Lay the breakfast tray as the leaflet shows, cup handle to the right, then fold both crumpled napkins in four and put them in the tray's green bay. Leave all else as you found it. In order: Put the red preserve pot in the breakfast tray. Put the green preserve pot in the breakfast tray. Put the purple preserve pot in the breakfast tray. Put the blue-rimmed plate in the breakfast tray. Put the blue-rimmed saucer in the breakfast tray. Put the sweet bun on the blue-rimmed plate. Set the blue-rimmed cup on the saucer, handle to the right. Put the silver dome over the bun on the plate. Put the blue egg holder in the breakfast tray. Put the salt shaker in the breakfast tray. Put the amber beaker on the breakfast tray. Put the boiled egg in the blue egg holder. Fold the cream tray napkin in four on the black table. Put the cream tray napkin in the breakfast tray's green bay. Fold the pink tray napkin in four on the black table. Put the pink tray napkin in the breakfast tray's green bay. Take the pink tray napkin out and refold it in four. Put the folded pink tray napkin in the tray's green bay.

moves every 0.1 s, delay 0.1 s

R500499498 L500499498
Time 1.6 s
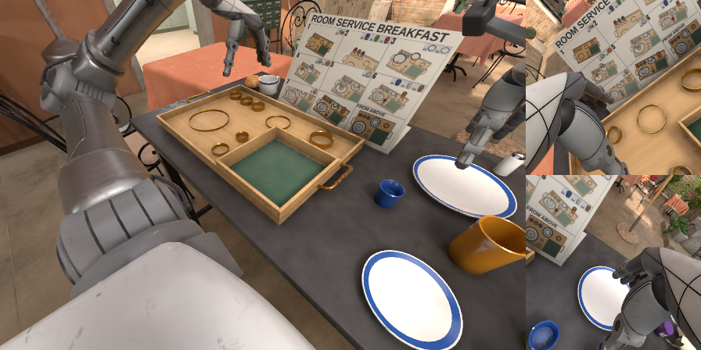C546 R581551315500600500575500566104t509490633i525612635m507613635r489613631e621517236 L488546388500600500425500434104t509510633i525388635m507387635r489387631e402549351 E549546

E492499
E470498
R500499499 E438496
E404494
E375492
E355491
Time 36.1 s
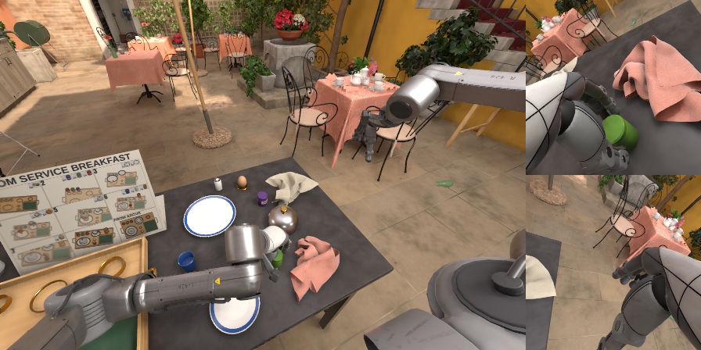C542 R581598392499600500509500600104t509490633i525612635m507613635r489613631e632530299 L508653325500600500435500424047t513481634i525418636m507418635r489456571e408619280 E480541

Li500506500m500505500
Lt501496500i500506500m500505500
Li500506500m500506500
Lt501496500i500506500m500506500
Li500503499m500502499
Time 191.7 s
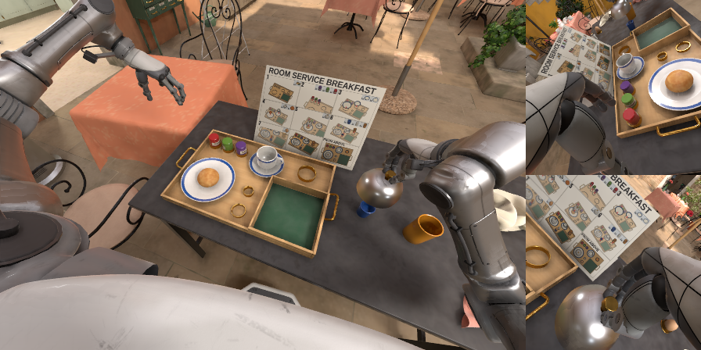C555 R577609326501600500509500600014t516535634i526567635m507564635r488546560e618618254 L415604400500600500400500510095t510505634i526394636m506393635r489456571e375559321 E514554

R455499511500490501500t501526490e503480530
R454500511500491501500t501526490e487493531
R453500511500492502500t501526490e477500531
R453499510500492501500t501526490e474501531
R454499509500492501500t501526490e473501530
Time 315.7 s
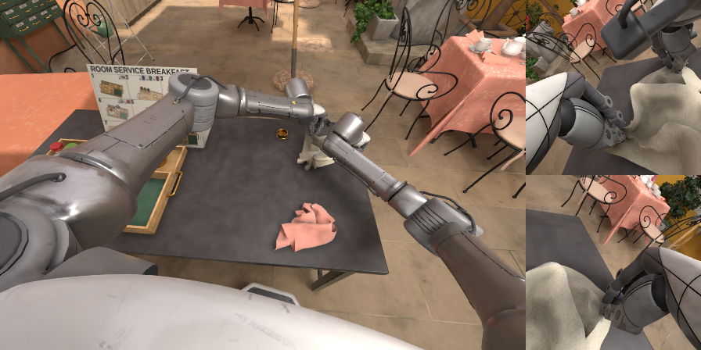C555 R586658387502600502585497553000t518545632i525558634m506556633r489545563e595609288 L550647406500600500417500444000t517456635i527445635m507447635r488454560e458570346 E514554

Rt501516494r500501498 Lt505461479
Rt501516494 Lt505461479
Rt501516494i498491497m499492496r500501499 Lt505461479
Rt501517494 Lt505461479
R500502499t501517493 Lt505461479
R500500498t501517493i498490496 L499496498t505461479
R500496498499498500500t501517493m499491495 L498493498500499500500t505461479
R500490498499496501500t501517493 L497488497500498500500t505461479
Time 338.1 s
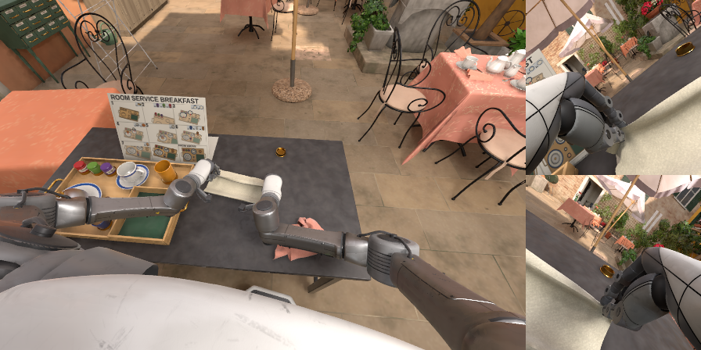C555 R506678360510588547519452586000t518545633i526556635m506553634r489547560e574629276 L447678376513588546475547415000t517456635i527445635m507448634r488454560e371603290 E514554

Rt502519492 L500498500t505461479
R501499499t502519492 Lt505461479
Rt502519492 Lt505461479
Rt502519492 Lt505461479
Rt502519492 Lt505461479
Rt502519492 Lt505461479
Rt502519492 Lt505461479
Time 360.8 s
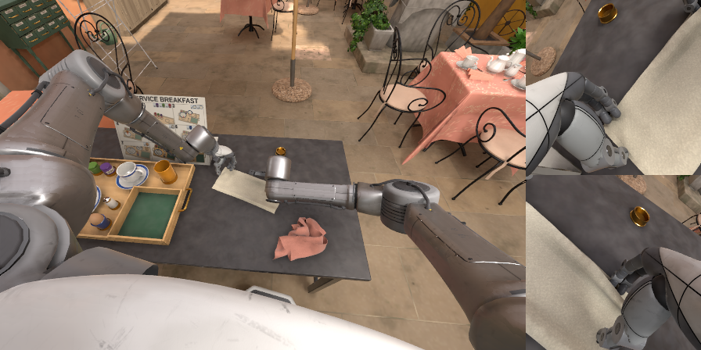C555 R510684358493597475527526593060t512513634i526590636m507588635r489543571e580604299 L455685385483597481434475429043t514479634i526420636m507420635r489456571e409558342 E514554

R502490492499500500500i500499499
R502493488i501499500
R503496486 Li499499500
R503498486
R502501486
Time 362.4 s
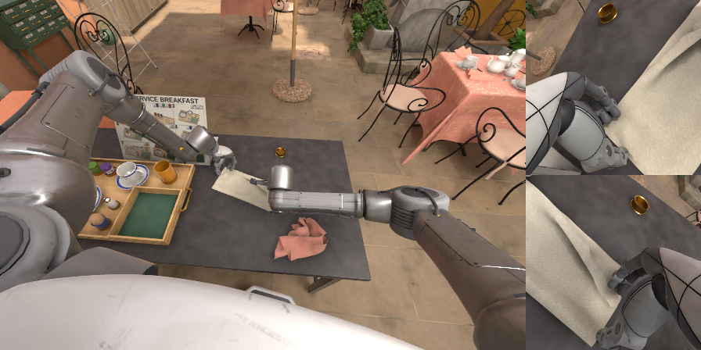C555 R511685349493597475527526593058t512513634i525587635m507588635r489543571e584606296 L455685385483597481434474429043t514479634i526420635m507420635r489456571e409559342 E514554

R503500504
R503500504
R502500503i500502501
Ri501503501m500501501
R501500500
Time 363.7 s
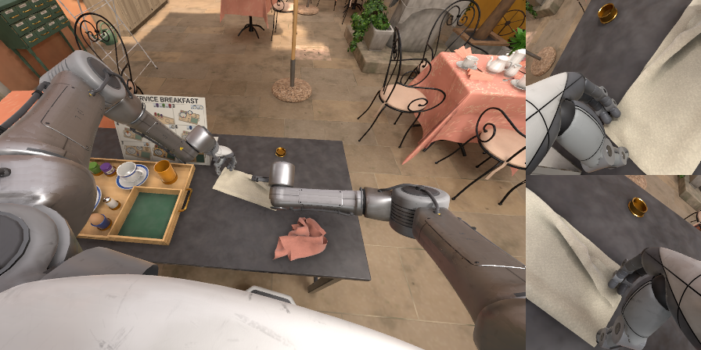C555 R512684351493596475527526593061t512513634i526592636m507589635r489543571e584605296 L455685385483597481434475429043t514479634i526420636m507420635r489456571e409559342 E514554

R501480498i500498500
R502478496502500500500i500497500
R504479494504498499500 Li500498500
R506482490508496498500
R508486486511494497500
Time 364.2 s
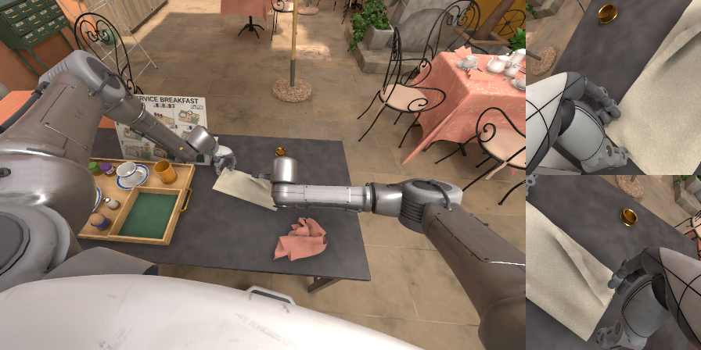C555 R514674350495598481525520595060t512513634i526589636m507589635r489543571e590601297 L455685385483597481434475429043t514479634i526420636m507420635r489456571e409559342 E514554

R509489484513493497500
R509491485512493497500e517499492
R507494488509495498500e513498495
R504496492506496499500 Li500498499
R502498495503498500500
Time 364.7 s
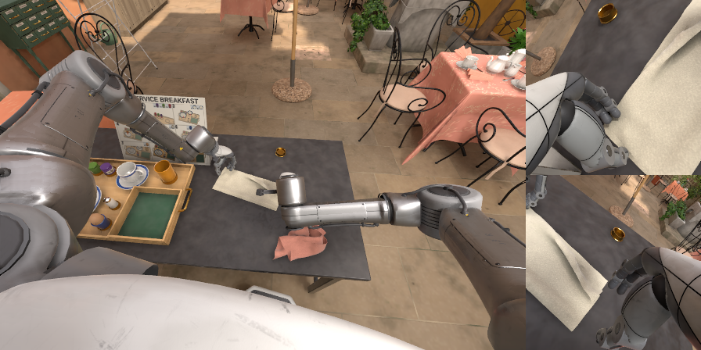C555 R517670344500600499515501599060t512513634i526589636m507589635r489543571e597601294 L455685385483597481434474429044t514479634i525419635m507420635r489456571e409559342 E514554

hold
L500499499
hold
Rt500501500i500499500m500498500 Li500499501
R500500501500501500500t501505500i500495500m500495500
R500502503501502500500t501508500i500492500m500492500
R498504505501504500500t502511500i500489500m500490500
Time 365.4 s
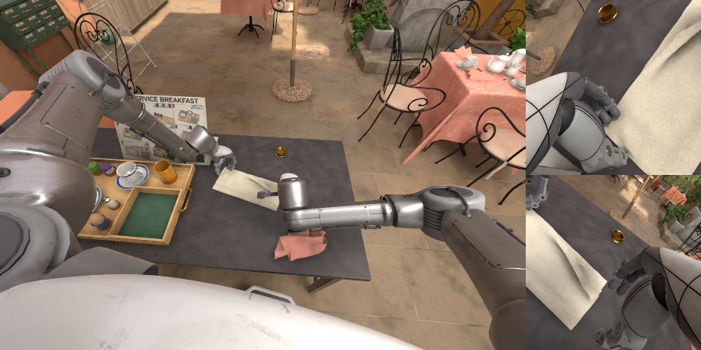C555 R517670345500600500516500599051t513517634i526585636m507585635r489543571e597602293 L455685385483597481434474429044t514479634i525419635m507420635r489456571e409559342 E514554

R497505507501505500500t502511500i500489500m500489500
R496506509500506499500t502510500i500489500m500489500
R496506510500507499500t501508500i500494500m500495500
R496507510501507500500t500502500i500495500m500495500
R495507509501507500500i500499500m500499500
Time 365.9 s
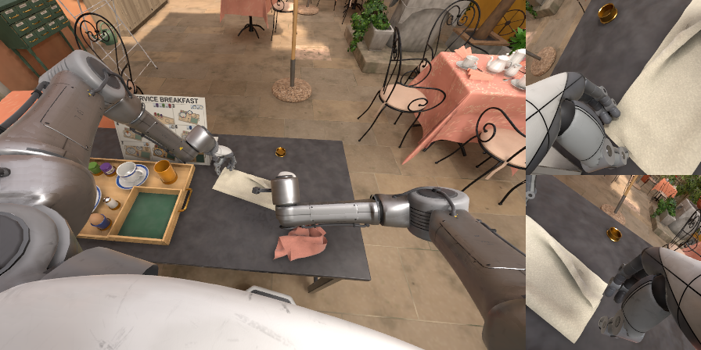C555 R515674350500600500527500596025t515530634i526571636m507572635r489543571e590605294 L455685385483597481434474429044t514479634i525419635m507420635r489456571e409559342 E514554

R496508508501507500500t500504499i500495499m500496499r500500499
R496509508501507500500t500501500i500499500m500499500r499500500 Li501500500
R497511507501505500500t500502500i500498500m500499500r500500499
R498511505t500507498i499497499m500496499r500500498e489503502
R499512502501501500500t500500501i500501500m500501500r501500500e493502501
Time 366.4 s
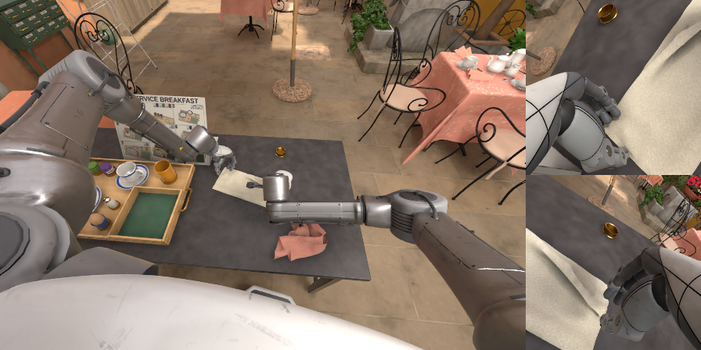C555 R513679354501600501536499593019t516533634i525568635m507569635r489544570e583608294 L455685385483597481434474429044t514479634i526419635m507420635r489456571e409559342 E514554

R501513500t500499500m500501500r500500501
R501513499t499496501
R501512499 Li499499500
R500508499
R500505499
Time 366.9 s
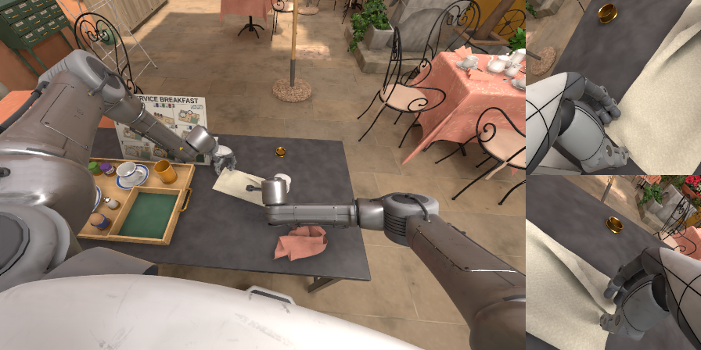C555 R513685355501600501536499593022t515531634i526569636m507570635r489544571e581611293 L455685385483597481434474429044t514479634i526419635m507420635r489456571e409558342 E514554

R500502499 Li500500501
hold
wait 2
Li500499500
R501500499
hold
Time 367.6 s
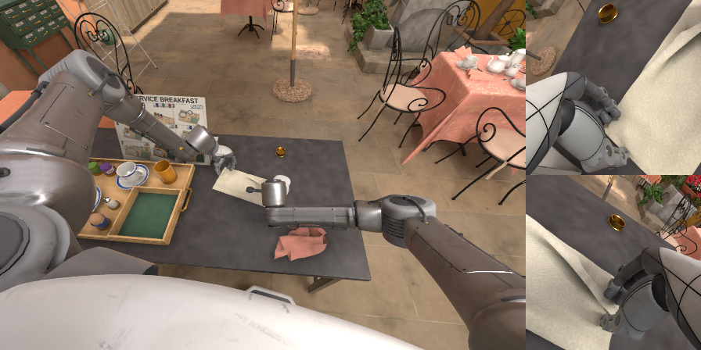C555 R513686355501600501536498593022t515531634i526569636m507570635r489544571e581611293 L455685385483597481434475429043t514479634i525420636m507420635r489456571e409558342 E514554

hold
R501500499
Li500499499
hold
R500500498
hold
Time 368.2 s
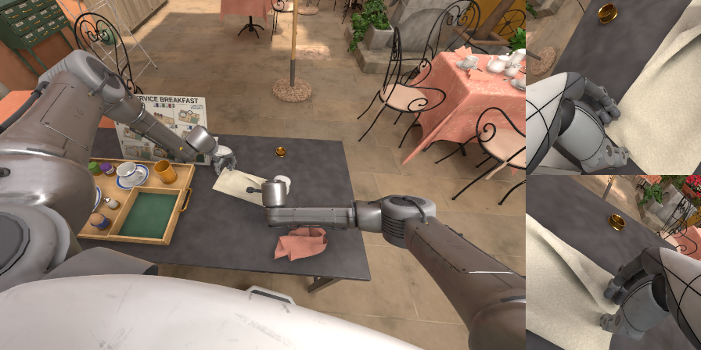C555 R513687355501600502536498593022t515531634i526569635m507570635r489544571e581611293 L455685385483597481434474429044t514479634i526419635m507420635r489456571e409559342 E514554

R501501499
R501501499
hold
Rm500500501 Li500500501
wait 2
R501501499t499497500i500505500m500505500
R501501500t499492500i500509500m501510500
R502500502t498487500i500514499m501515500
R502500502t497483500i500517499m501517500
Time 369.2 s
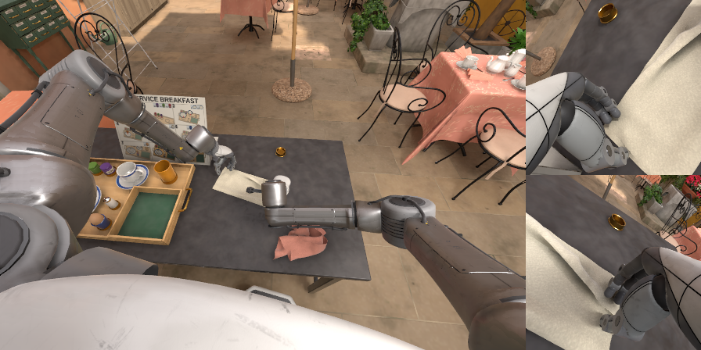C555 R513687355501600501536498593035t515526634i526577635m507578635r489544571e580611293 L455685385483597481434475429043t514479634i525420636m507420635r489456571e409559342 E514554

R502501502t497480499i500515499m500515499
R502501501t497483499i500506501m499506500
R502500501t498487499i500500501m499500500
R502500502t499497500m500499501
R502500502t501515500i500494500m500496500r500500498
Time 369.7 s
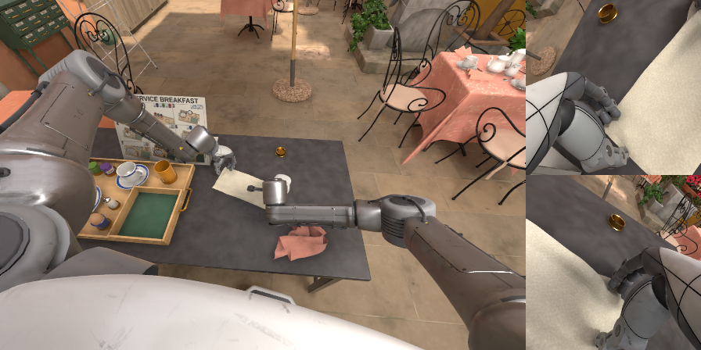C555 R514687357501600501536498593067t511505633i526588635m507589635r489544571e580611293 L455685385483597481434475429043t514479634i525420636m507420635r489456571e409558342 E514554

R502501502t502526499i499491499m500493499r500500497 Li501499500
R502501502t502528497i499490499m500491498r500500497
R502501502t501519498i499491499m500491499r500500497
R502501502t500507499i500494500r500500497
R502500501t499499501i500496500m500496501r500500497
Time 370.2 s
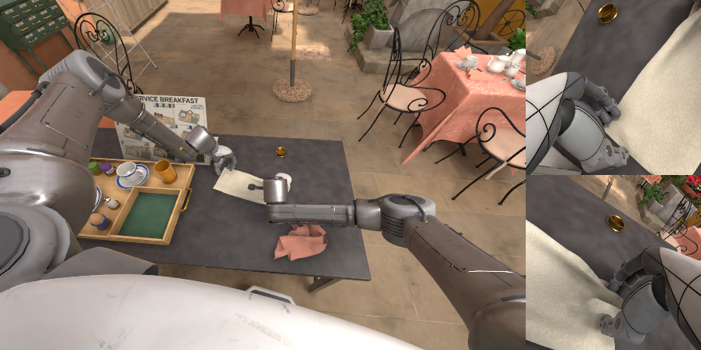C555 R514687358501600501536498593028t516534632i525578634m507579633r489544567e580611293 L455685385483597481434474429043t514479634i526420636m507420635r489456571e409558342 E514554

R501500500t498497501r500501497
R501500500t499496501r500501497 Li499499499
hold
Rt499496501i501499501r500501500 Li499499500
Ri501500501m500501501r500500502
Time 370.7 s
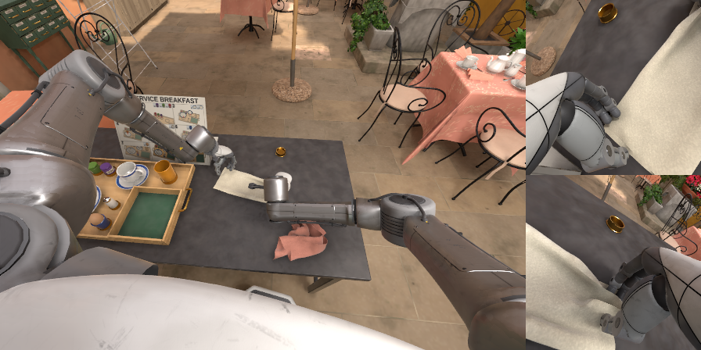C555 R514687359501600502536498593029t515530633i525574635m507576634r489545564e580611294 L455685385483597481434474429044t514479634i525419635m507420635r489456571e409559342 E514554

Rt499496501r500500503
Rt499498501r500499503
Rr500499503
hold
Ri500499500r500500502 Li501500500
Rm500499500
hold
Rr500500501
hold
Li500499501
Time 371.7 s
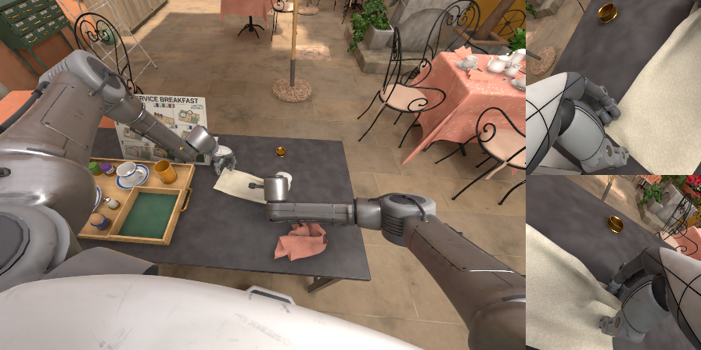C555 R514687359501600501536498593029t515529634i526574635m507575635r489544569e580611294 L455685385483597481434474429043t514479634i526419636m507420635r489456571e409559342 E514554

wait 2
R500501497
R500501496
R500501496r500500501 Li500499500
R500501496
R499501495
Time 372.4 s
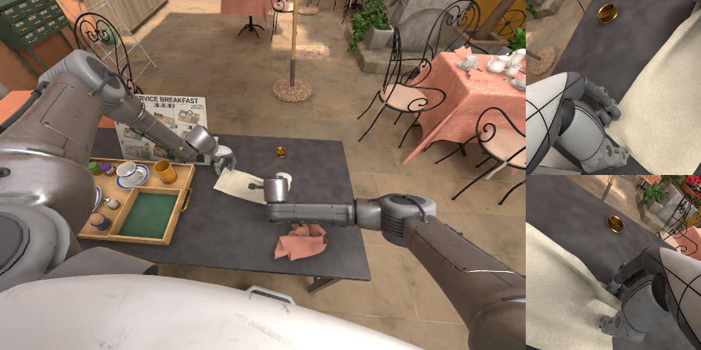C555 R514687358501600501536498593029t515529634i526574635m507575635r489544570e580611293 L455685385483597481434475429043t514479634i526420636m507420635r489456571e409558342 E514554

R499501495
R499501495
R500501495
R500501495 Li499499499
R500501496
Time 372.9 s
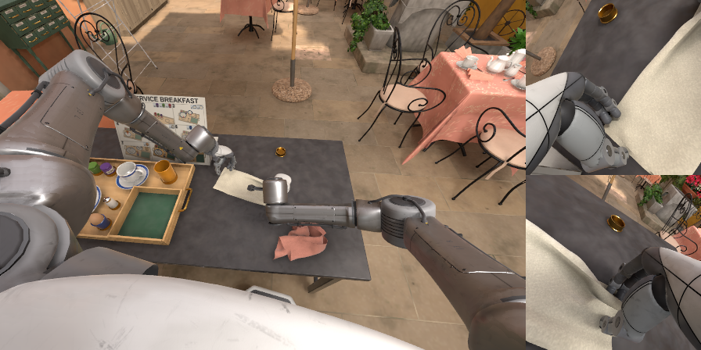C555 R514687357501600502536498593029t515529634i526574635m507575635r489544570e580612293 L455685385483597481434475429043t514479634i526419636m507420635r489456571e409558342 E514554

hold
Li500499500
hold
hold
Li501500501
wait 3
Rt500498500m500501500
Rt499494500i500504500m500504500
Rt498488500i500510500m500509500r500499501
Rt498487500i500512500m500511500 Li500499500
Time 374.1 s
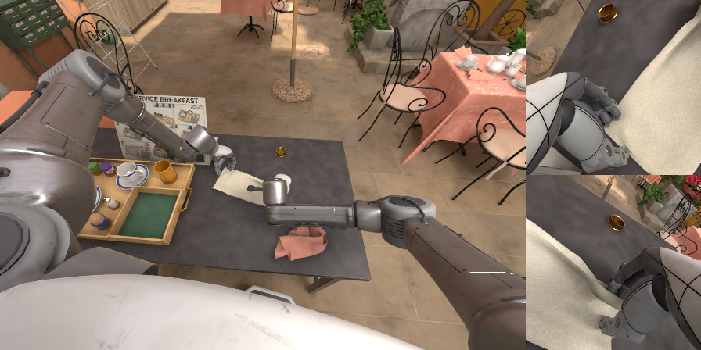C555 R513687356501600501536498593037t514525634i526577635m507579635r489544571e580612293 L455685385483597481434474429043t514479634i526420636m507420635r489456571e409558342 E514554

Rt498488501i500511500m500509501
Rt498491501i500507500m500504501
Rt499493500i500505500
Rt499495500i499500500
Ri500498500
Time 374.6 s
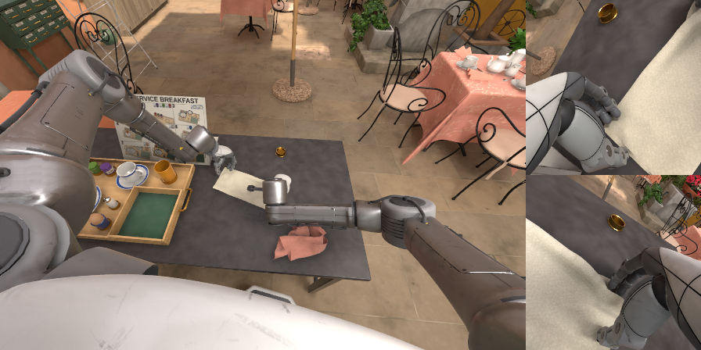C555 R513687356501600501536499593059t512513634i525589635m507587636r489543571e580612293 L455685385483597481434474429043t514479634i526419635m507420635r489456571e409558342 E514554

hold
Rt500502500m500498499
Rt501509500i500498500m500496499r500501498
Rt501513499i500496500m500494499r500500497
Rt501513499r500500497
Rt500508499i500496500m500496500r500500497
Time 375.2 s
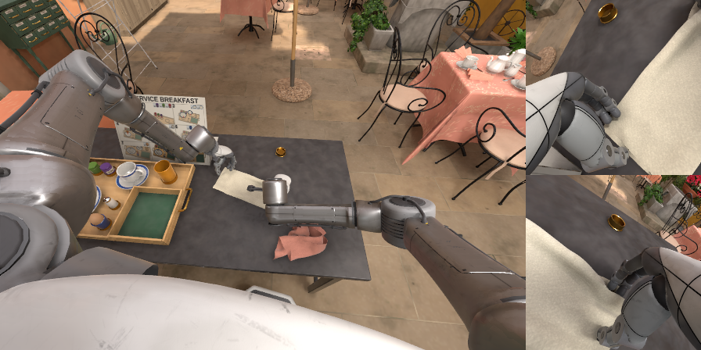C555 R513687356501600501536499593047t514520634i526585635m507582635r489543569e580612293 L455685385483597481434474429044t514479634i526419635m507420635r489456571e409559342 E514554

Rt500503500i500497500m500497500r500500497
Rt499500500r500500497
Ri500498500r500501498 Li499499500
hold
Rt499499501r500501501
Rr500500502 Li500499500
Rr500500503
Rm500499501
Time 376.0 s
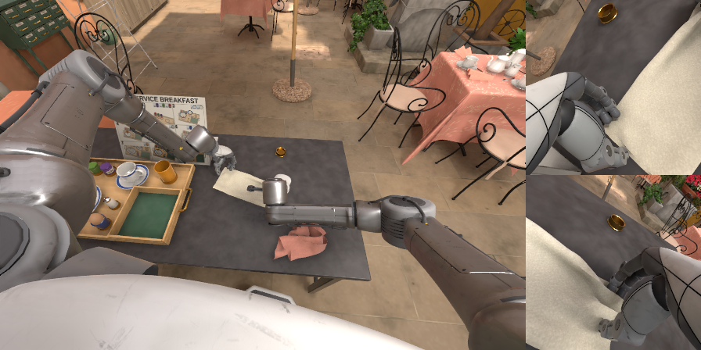C555 R513687356501600501536499593039t514525634i526581635m507579635r489544567e580612293 L455685385483597481434474429044t514479634i525419635m507420635r489456571e409559342 E514554

R501499499i500499500r500499502
Rm500498500 Li501500500
Ri500499500
Rt500501500i500499500r500500501
Rm500499500
R500500498t500499500i500501500m500501501
R500501498t499493500i500506500m500507501r500500501
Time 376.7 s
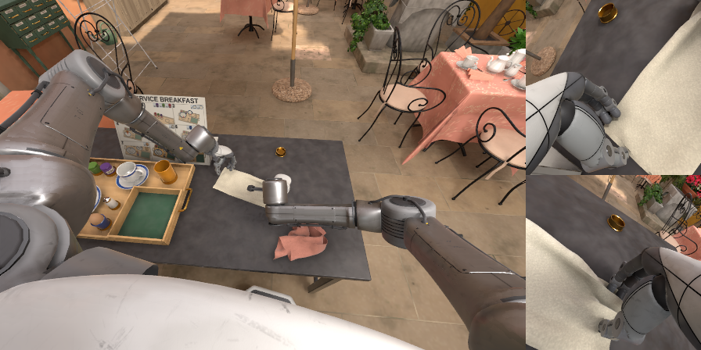C555 R513687356501600501536498593038t514524634i525580635m507577635r489544570e580612293 L455685385483597481434474429043t514479634i526420635m507420635r489456571e409558342 E514554

Rt498486500i500513500m500515500r500500502
Rt497483500i500514500m500516500
Rt498485500m500513500
Rt498489499m500506500 Li500499501
Rt499492499m500502500
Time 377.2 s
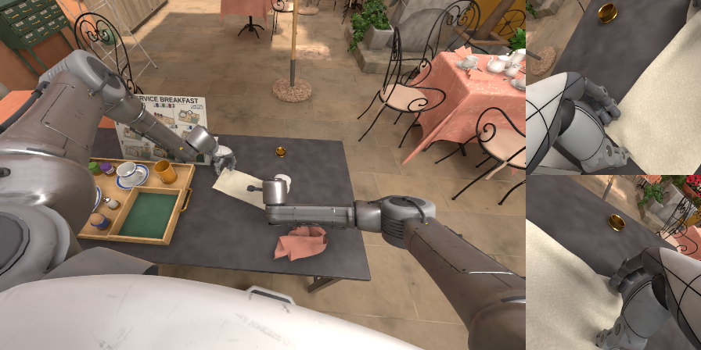C555 R513687356501600501536499593072t511506634i526595635m507595636r489544571e580612293 L455685385483597481434474429043t514479634i526420636m507420635r489456571e409558342 E514554

hold
hold
Rt500499500
Rt500507501i500497500m500497500r500500499
Rt501514500i500495500m500495499r500500497
Rt501517500i500493500m500493499
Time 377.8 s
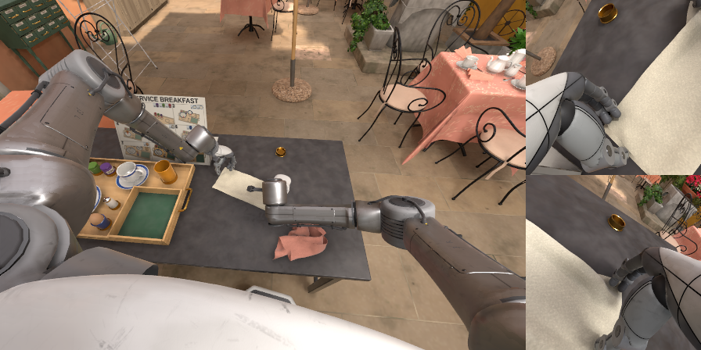C555 R513687356501600501536499593065t512510634i526591635m507592635r489544570e580612293 L455685385483597481434475429043t514479634i526420636m507420635r489456571e409558342 E514554

Rt501513500r500500497 Li500498499
Rt500507500i500495500m500495500r500500497
Rt500503500i500496500m500496500r500500497
Rt500501500r500500497
Ri500497500m500497501r500501498
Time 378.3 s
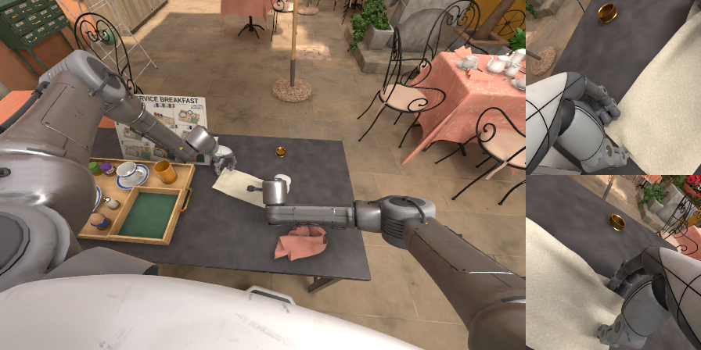C555 R513687356501600501536499593050t513518634i526584635m507585635r489544565e580612293 L455685385483597481434474429044t514479634i526419635m507420635r489456571e409559342 E514554

hold
Rr500501501
Ri500499500m500499500r500500503 Li500500501
Ri500499500
Rr500499503
Rm500499500
Ri500499500
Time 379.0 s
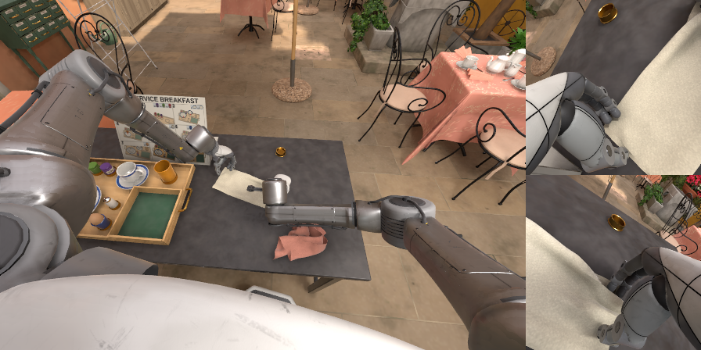C555 R513687356501600501536499593048t513518634i525582635m507582635r489544568e580612293 L455685385483597481434474429043t514479634i526420636m507420635r489456571e409558342 E514554

R501499499r500500501
R501496499i500501500m500501500r500500502
R501491500t500499500i500502500m500502500r500500502 Li500499500
R501485500r500500502
R501480501i500502500m500502500
R502478501i500501500m500501500
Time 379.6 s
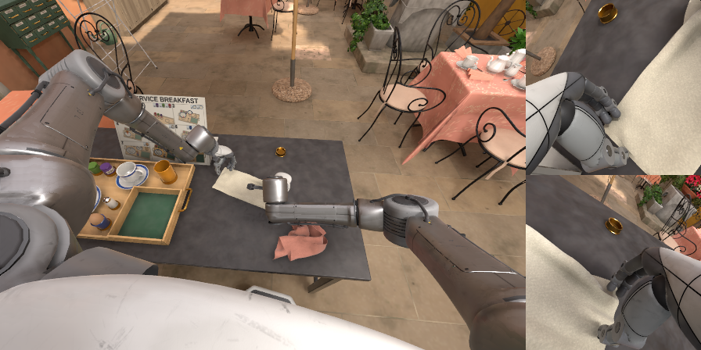C555 R513682356501600501536498593050t513517634i526584635m507584635r489544571e582610293 L455685385483597481434474429043t514479634i526420636m507420635r489456571e409558342 E514554

R504479502499498500500e508487508
R508483503497494500500
R511487505495490501500
R513491506494487501500 Li500499500
R514492506494486502500
